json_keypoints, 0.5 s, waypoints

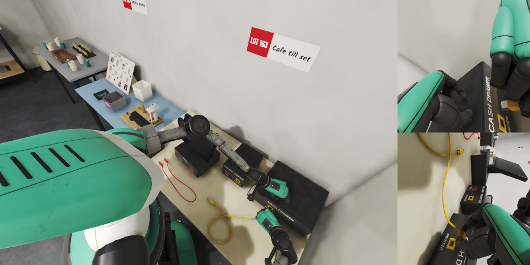R 569 -30 83, 63 37 -69, -52 86 -1, 1, tips 17 36 123, 16 60 125, 7 45 62, -10 43 56, -22 42 51. L 658 10 116, 42 -15 -90, -65 64 -41, 12, tips 14 -28 124, 15 -68 125, 7 -43 74, -10 -40 66, -21 -39 59. Base. Camera 163 -207 963, 19 65 -74, 96 -26 2
{"right": {"points": [494.0, -74.1, 165.4, 574.7, -38.7, 83.3, 563.9, -20.8, 83.0], "thumb": [16.7, 36.4, 123.2], "index": [15.7, 59.7, 124.5], "middle": [6.6, 44.9, 62.3], "ring": [-9.8, 42.8, 56.2], "little": [-21.8, 41.7, 51.2]}, "left": {"points": [607.9, 27.8, 223.4, 647.8, 20.8, 109.3, 668.8, 0.0, 122.5], "thumb": [13.9, -28.4, 123.7], "index": [15.3, -68.1, 125.4], "middle": [6.7, -43.4, 74.0], "ring": [-9.9, -40.1, 65.6], "little": [-21.5, -39.0, 59.3]}, "base": [0.0, 0.0, 0.000]}

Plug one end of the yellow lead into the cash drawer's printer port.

{"right": {"points": [512.4, -67.4, 137.9, 589.0, -29.4, 53.2, 577.4, -13.1, 52.3], "thumb": [18.6, 65.4, 109.3], "index": [21.7, 30.7, 109.5], "ring": [-9.9, 43.0, 56.1], "little": [-21.2, 41.0, 51.8]}, "left": {"points": [605.6, 28.2, 213.6, 637.3, 28.2, 94.7, 672.7, -6.9, 116.6], "thumb": [21.0, -5.8, 125.8], "index": [15.3, -68.0, 125.4], "middle": [6.6, -43.5, 74.2], "ring": [-9.9, -40.0, 65.6], "little": [-20.9, -38.9, 58.6]}, "base": [-0.2, 0.1, 0.000]}
